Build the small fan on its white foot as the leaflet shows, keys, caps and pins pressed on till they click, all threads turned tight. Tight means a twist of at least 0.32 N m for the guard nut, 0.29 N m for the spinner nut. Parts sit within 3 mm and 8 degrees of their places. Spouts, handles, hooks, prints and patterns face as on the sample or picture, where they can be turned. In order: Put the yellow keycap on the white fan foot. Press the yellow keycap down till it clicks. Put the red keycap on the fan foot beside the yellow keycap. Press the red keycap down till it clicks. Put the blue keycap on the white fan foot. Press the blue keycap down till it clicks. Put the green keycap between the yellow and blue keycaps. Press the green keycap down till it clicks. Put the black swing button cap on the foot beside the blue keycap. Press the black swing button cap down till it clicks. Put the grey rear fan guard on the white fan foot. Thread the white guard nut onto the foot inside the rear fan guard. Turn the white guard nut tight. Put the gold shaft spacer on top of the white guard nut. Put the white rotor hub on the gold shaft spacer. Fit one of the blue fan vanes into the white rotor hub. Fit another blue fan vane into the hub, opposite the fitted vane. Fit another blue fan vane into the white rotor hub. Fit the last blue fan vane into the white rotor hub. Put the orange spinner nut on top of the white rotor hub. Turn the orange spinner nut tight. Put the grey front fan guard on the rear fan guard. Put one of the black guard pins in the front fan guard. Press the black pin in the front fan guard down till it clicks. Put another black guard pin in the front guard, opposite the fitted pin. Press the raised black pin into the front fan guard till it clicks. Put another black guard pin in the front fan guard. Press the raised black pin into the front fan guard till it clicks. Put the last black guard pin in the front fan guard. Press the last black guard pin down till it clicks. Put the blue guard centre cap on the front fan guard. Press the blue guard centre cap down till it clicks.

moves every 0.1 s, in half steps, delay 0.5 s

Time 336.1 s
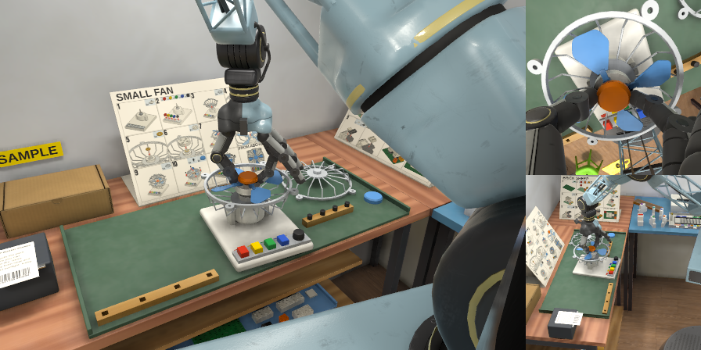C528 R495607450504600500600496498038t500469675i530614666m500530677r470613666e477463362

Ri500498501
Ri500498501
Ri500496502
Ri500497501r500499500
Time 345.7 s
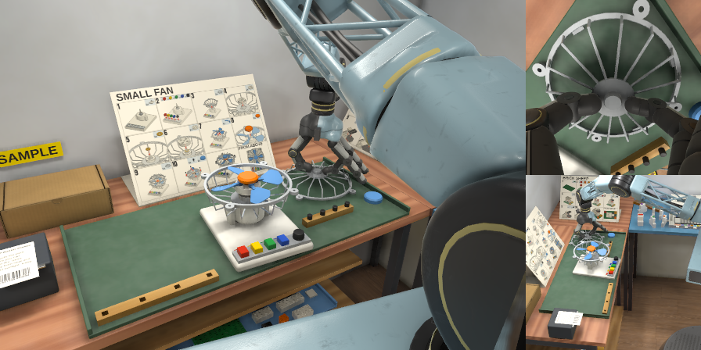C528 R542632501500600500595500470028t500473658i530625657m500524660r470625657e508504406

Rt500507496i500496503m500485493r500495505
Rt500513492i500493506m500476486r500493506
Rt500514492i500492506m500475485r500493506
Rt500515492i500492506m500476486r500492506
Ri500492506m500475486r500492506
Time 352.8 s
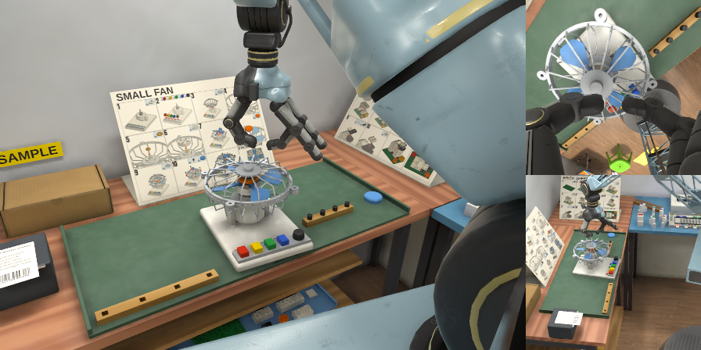C528 R504590450500600498594499466020t500477657i530622659m500520659r470624657e482455358

R544578499493560502500i500502498r500503497
R530586499494556505500m500501500
R516590501497542503500r500503497
R508586500498526501500r500507494
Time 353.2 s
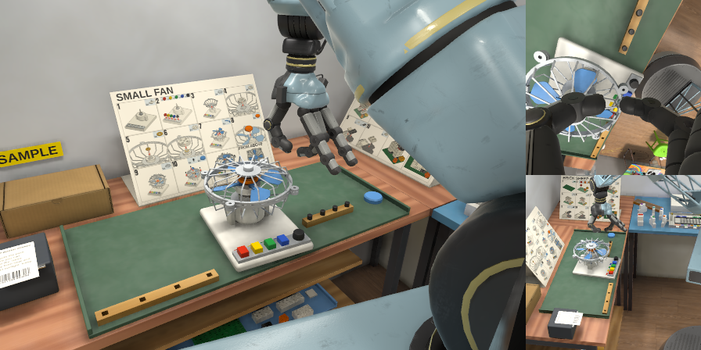C528 R522595450497600492570496429017t500478658i530622660m500518659r470620661e485460366

R500574500e495548530
R500558500e495538522
R500538500502500501500r500503497e498524514
R500524500
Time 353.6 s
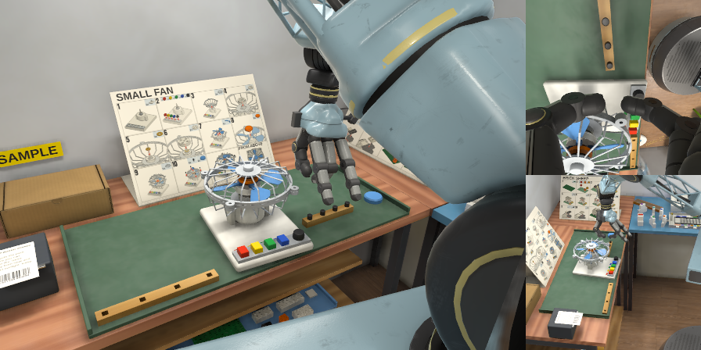C528 R531612450491599490535494407018t500478658i530625657m500520660r470618663e486471378

hold
R500502500r500503497
hold
hold
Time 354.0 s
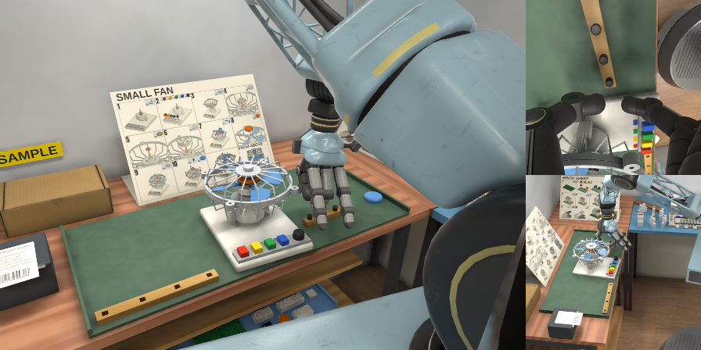C528 R531626450490599489528493404019t500478658i530625657m500520660r470624657e486481385

R499510502
R499522504
R499534504
R500536500
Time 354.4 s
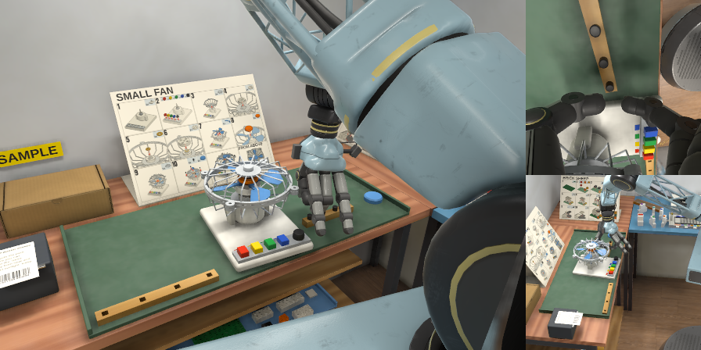C528 R531628450490599490528493404019t500478658i530625657m500520660r470622660e486483386

R501530498
R500516500
R500506500
hold
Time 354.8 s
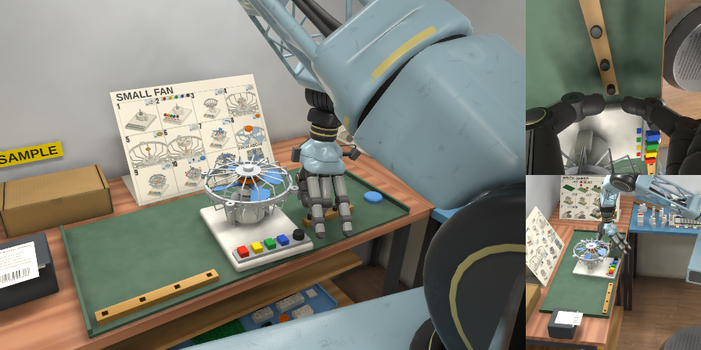C528 R531631451490599490528493404019t500478658i530625657m500520660r470622659e486484387

hold
R500500500t500502500m500498500r500503498
Rt500505500m500495500
hold
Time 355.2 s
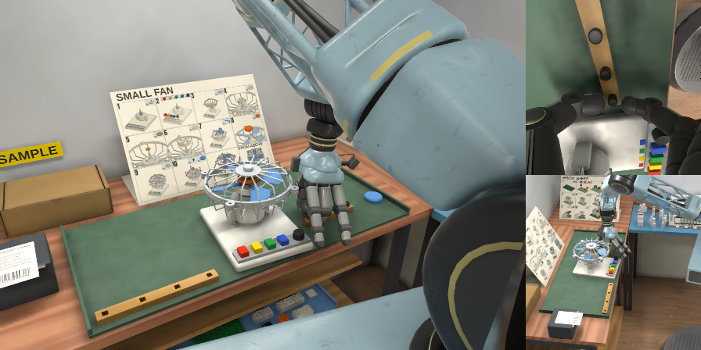C528 R531636450490599490528493404019t500478658i530625657m500520660r470622659e487488389

Rt500500499m500495500
Rt500499499m500495500
Rm500495500
Rt500501499m500499500
Rt500504498i500497503m500498498r500497503
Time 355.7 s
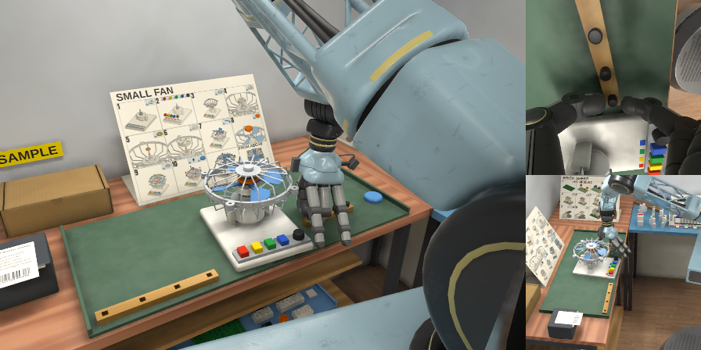C528 R531636451490599490528493404016t500479659i530625657m500518660r470624658e487488390

Rt500505498i500493506m500498498r500493506
Rt500505498i500493506m500496498r500493506
Ri500492506r500492506
Ri500492506r500492506
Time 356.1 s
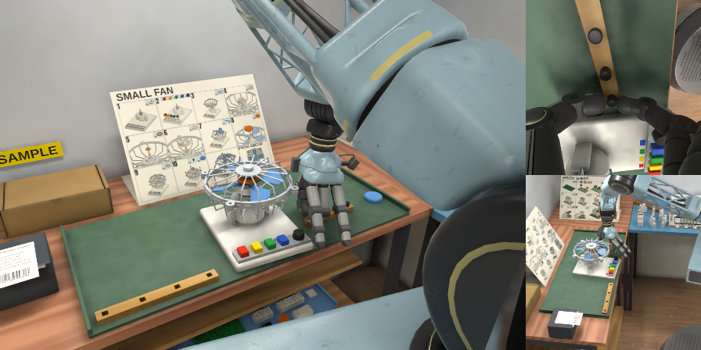C528 R531636450490599490528493404011t500479658i530625657m500513660r470625657e487488390

Ri500492506r500492506
Ri500492505r500492505
Ri500493504r500492505
R501498498
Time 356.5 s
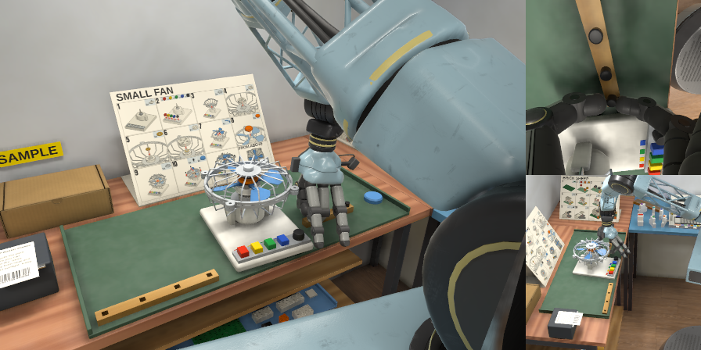C528 R531636451490599490528493404010t500479658i530619662m500512659r470619662e487488390

R501486498i500494503r500493504
R501472498i500494503
R500450500t500505498
R499432502500496500500r500498501e492462472
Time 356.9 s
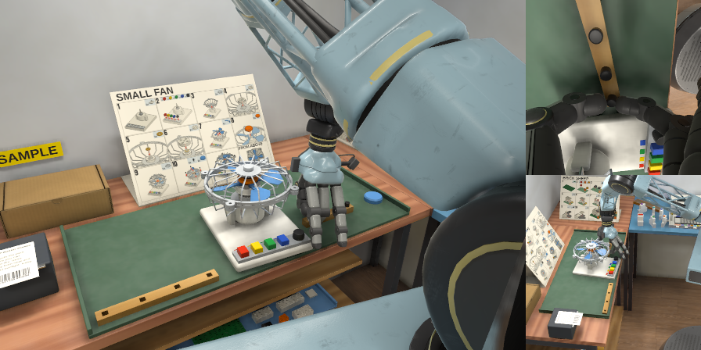C528 R531636451490599490528493404010t500479658i530610668m500512659r470610668e487488390

R497414503500482500500
R491402508500468500500m500496498
R483398516500458500500
R473400527498454499500
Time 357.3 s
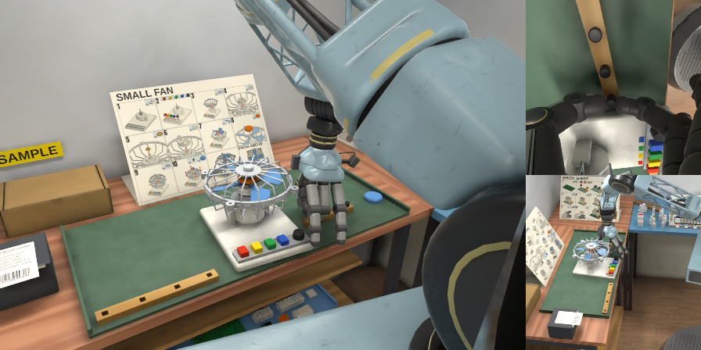C528 R531634450490599490528493404008t500481658i530603672m500512659r470602673e487486389

R457412539498452499500
R442428551498450499500
R429450562500450500500e486510498
R423468568500452500500
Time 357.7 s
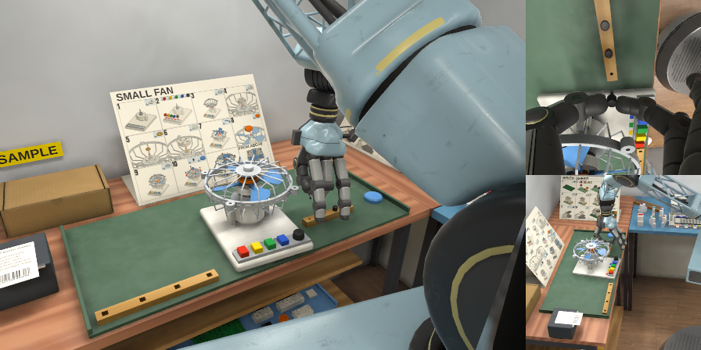C528 R530617451491599490539494408008t500481658i530600673m500512660r470600674e486476382

R425492567500454500500
R436512560500458500500
R456532541502468501500
R474542523502478501500
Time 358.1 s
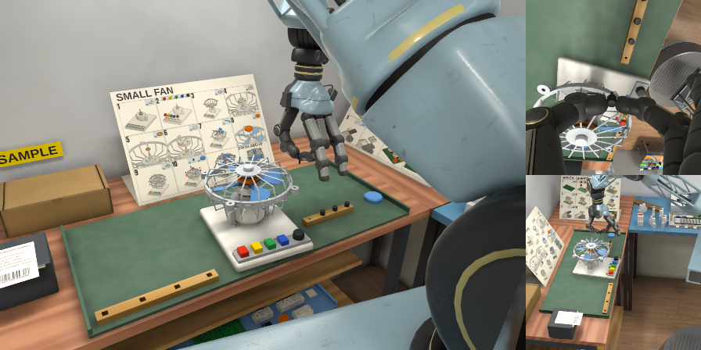C528 R522599459496599487568493427008t500481658i530600673m500512660r470600674e487469377

R489538509
R497526503501496502500
R500512500
hold
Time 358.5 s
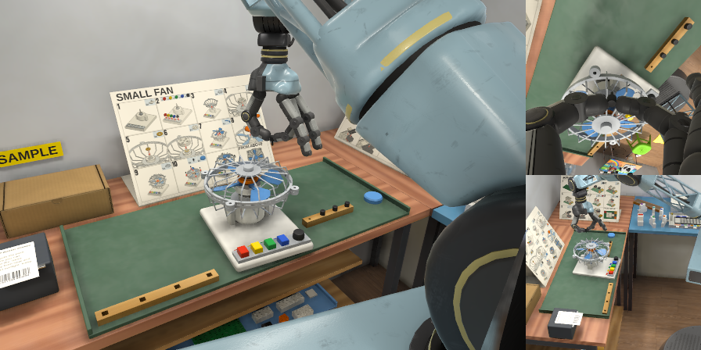C528 R507596472501599485588492453008t500481658i530600673m500512660r470600674e484476380

hold
hold
R502502501503500503500
R503506503505500506500
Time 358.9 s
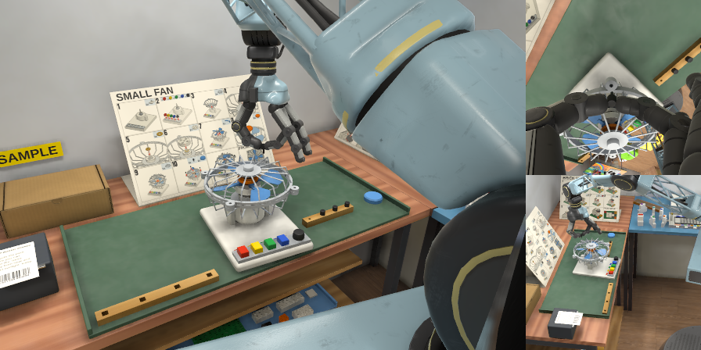C528 R504603475502599486592493462008t500481658i530600673m500512660r470600674e483481383

R503510503
R501512502501500502500
R500510500
hold
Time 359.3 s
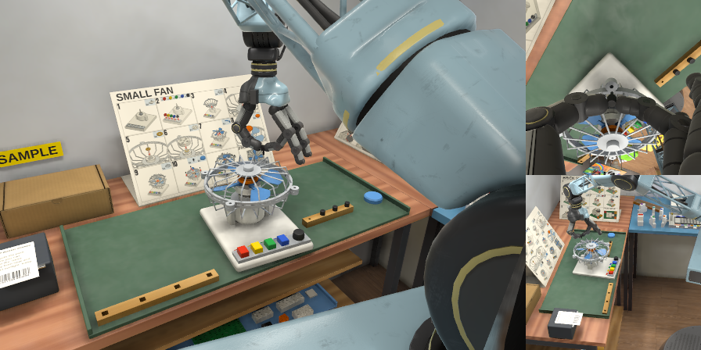C528 R504603475501599486593494463008t500481658i530600673m500512660r470600674e484481383

R500502500
R498504499
R499504498
hold
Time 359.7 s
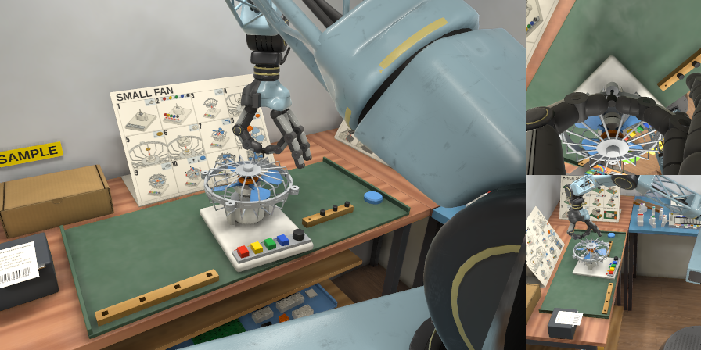C528 R504606476499599488593497463008t500481658i530600673m500512660r470600674e485480384

R501502498
R501504498
hold
hold
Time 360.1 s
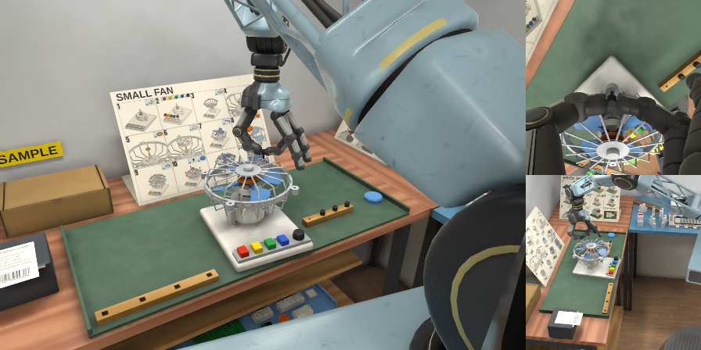C528 R504607476498599488593497463008t500481658i530600673m500512660r470600674e485481384

hold
R499500498
hold
hold
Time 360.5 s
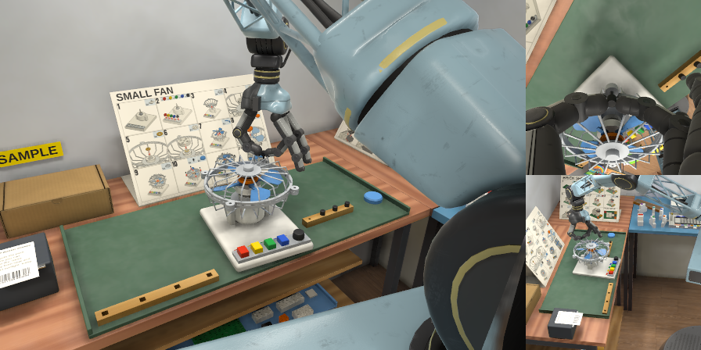C528 R504607475498599489593497463008t500481658i530600673m500512660r470600674e485481384

hold
Rt500504498i500501499m500493497r500501499
R500500500t500509496i500503498m500486493r500503498
R500502500t500514492i500502499m500479487r500502499
R500504500t500514492i500498502m500479486r500498501
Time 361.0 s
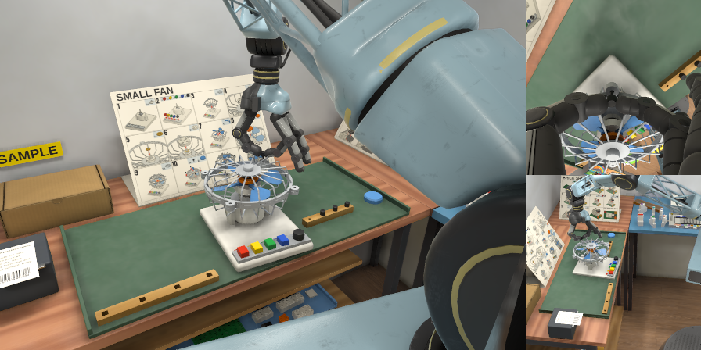C528 R504607475498599489593497463008t500481658i530600673m500512660r470600674e485481384

R500508500t500514492i500495503m500478486r500495503
R500510500i500494503r500494503
R500510500i500495502r500495502
R500512500
R500514500
R498514499
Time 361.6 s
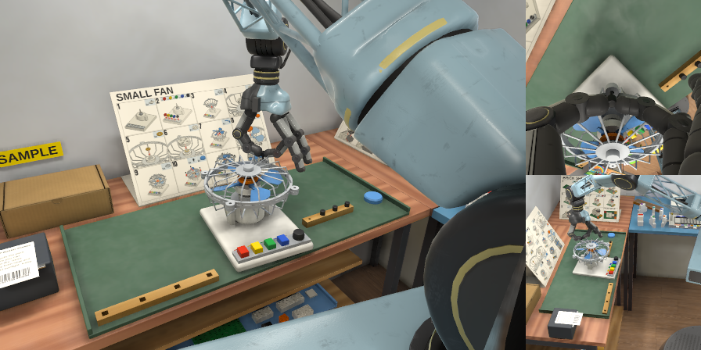C528 R504608475499599489593497463005t500483657i530602672m500511659r470602673e485481384

hold
hold
hold
R498504499t500506498m500488494
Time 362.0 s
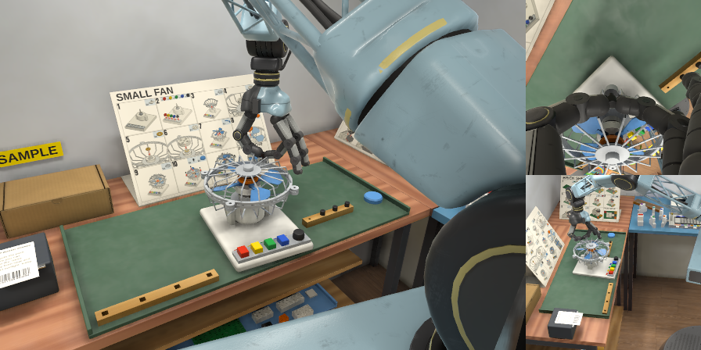C528 R504609475498599489593497463005t500484656i530596676m500512659r470595676e485481384

R498500499t500500499m500499500
Rt500499500m500499500
R500500500m500499500
Rt500499499m500500499
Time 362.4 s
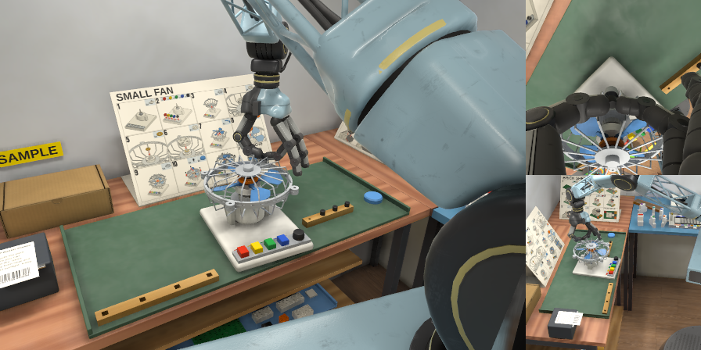C528 R504610475498599489593497463005t500484656i530596676m500512659r470595676e485482385

hold
Rt500497499m500503499
hold
R498498499
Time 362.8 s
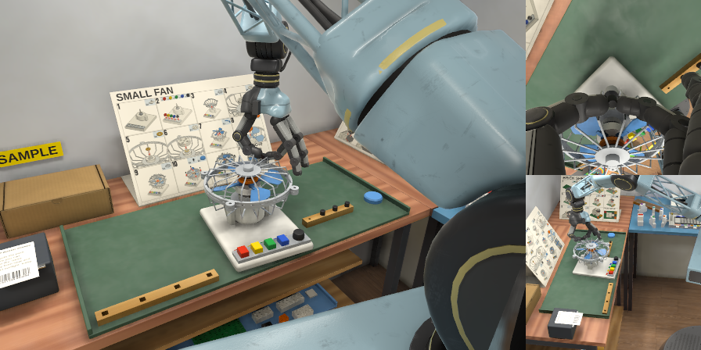C528 R504609475498599489593497463008t500482656i530596676m500513659r470595676e485482384

R500492500t500499501i500507497m500502501r500507497
R502482499t500500501i500518490m500502501r500516492
R507476496504500495500t500501502i500520488m500502501r500517491
R512474493509500490500i500517488m500502501r500516490e474482469
R517484491512500487500t500500501i500513490r500514490
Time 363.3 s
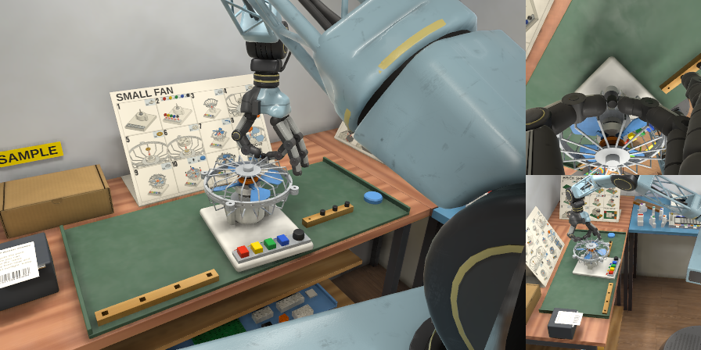C528 R504609475498599488593497463013t500479656i530596676m500516659r470595676e485482384

R519498491510500486500i500509493r500511491
R516508495507500490500r500507494
R507510498i500503498r500504496
R501512498
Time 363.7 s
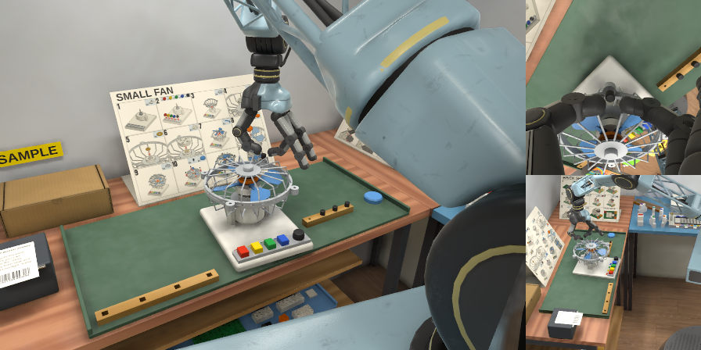C528 R505606475500600490593496463015t500479657i530613666m500518659r470611668e484480383

R500516500
R500520500
R500522500t500498503
R501524498
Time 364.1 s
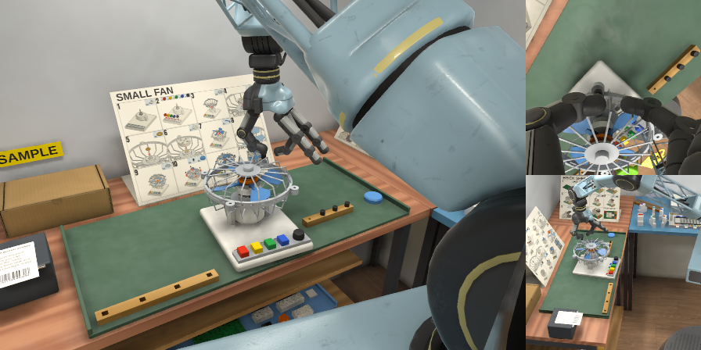C528 R508605473508600497592491462016t500479658i530624658m500519660r470623659e479478378

R501524498t500495506
Rt500493507
Rt500492508
Rt500491509
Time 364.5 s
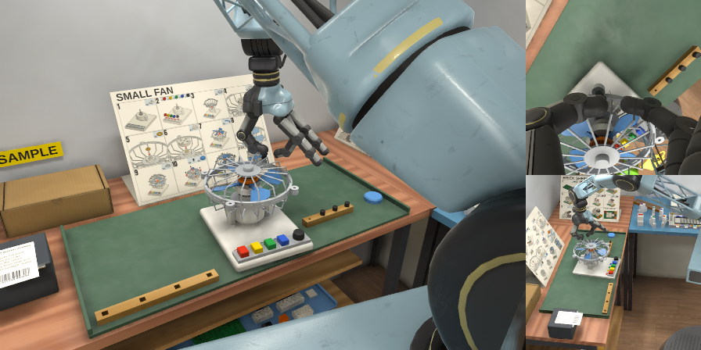C528 R508607473508600498592492462013t500482654i530625657m500519660r470624657e479478378

Rt500490510
Rt500489511
Rt500488512
Rt500487512
R501526498t500486511
R501530498t500486511
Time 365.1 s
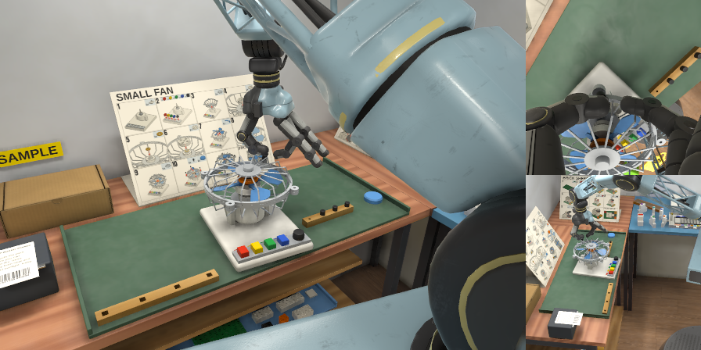C528 R508607473507600498592493462012t500484653i530625657m500519660r470624657e479478378

Rt500485511
hold
hold
R500514500
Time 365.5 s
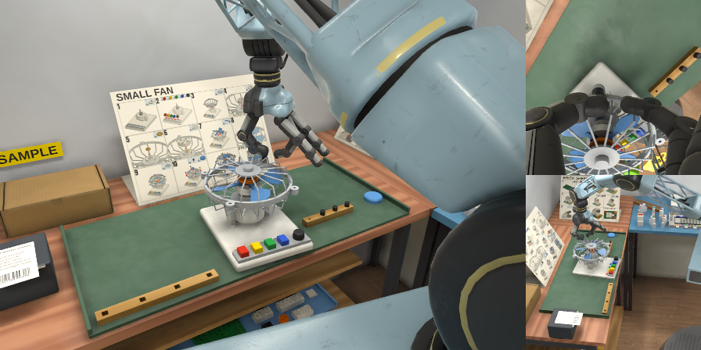C528 R508607473507600498592493462013t500482656i530625657m500519660r470624657e479478378

R500500500t500486509m500501500
R502480499
R506460495t500488505
R531452482499504498500t500495501
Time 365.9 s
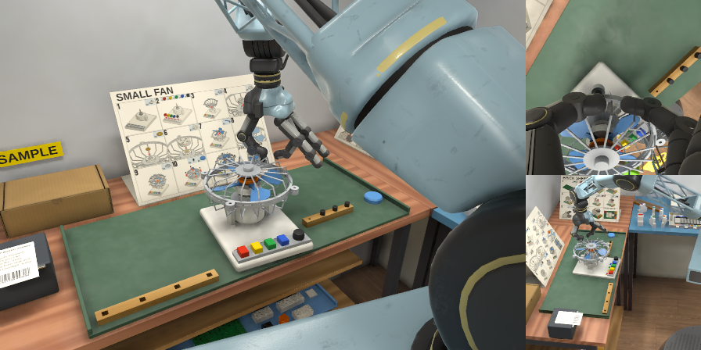C528 R508607473507600498592493462016t500479658i530625657m500519660r470624657e479478378

R558456468500508500500t500507494
R578480457500510500500t500511493
R586504453500508500500t500510493
R584530452498508499500
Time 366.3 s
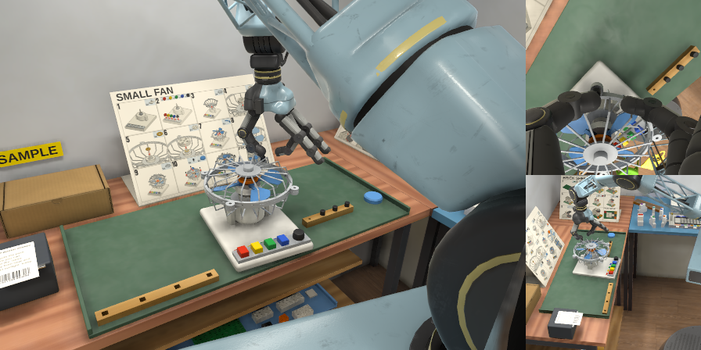C528 R509604473508600497592492462026t500470665i530625657m500519660r470624657e479477377

R578548457498510499500e522502517
R565566466500510500500e515518527
R551580472500508500500e513528533
R536584479500508500500e512536537
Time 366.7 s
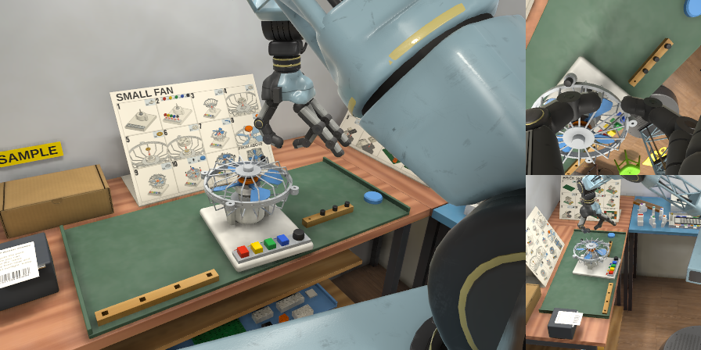C528 R521597466508600497590492457022t500474661i530625657m500519660r470624657e483469374

R522582488500508500500e508540536
R511570493500506500500e503538530
R505556497502504501500e503532524
R501538498
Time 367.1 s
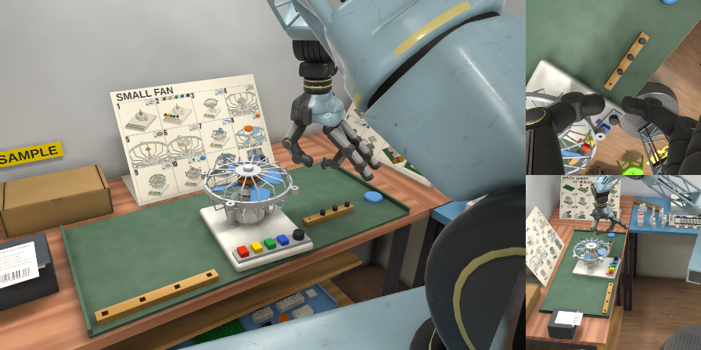C528 R536608458507600497587492452018t500478658i530625657m500519660r470624657e488468377

R500522500
hold
R500502500
hold
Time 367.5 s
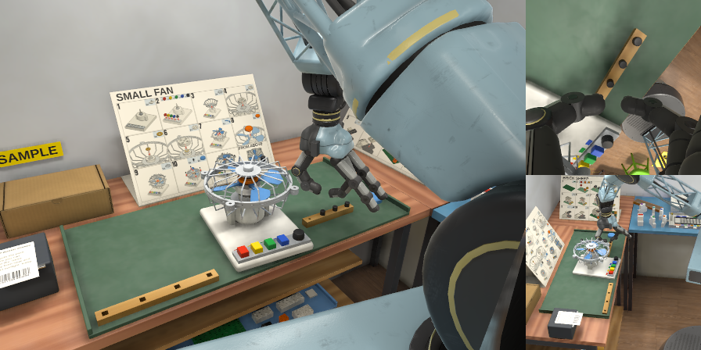C528 R540624455506600496585492448018t500478658i530625657m500519660r470624657e490476384

hold
R500512500
R499522502
R499534502
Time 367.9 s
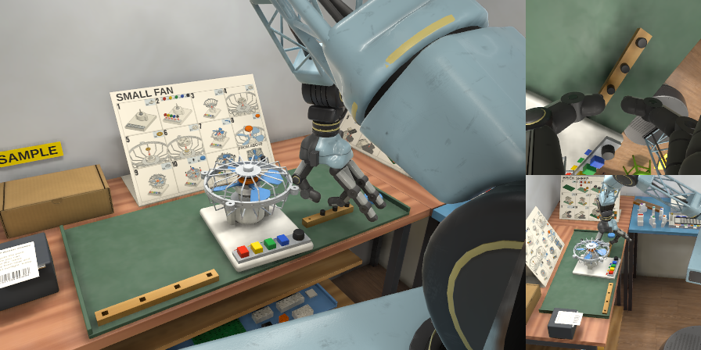C528 R540628455506600497585493447018t500478658i530625657m500519660r470624657e490479386

R499536502
R501530498
R501518498
R500506500
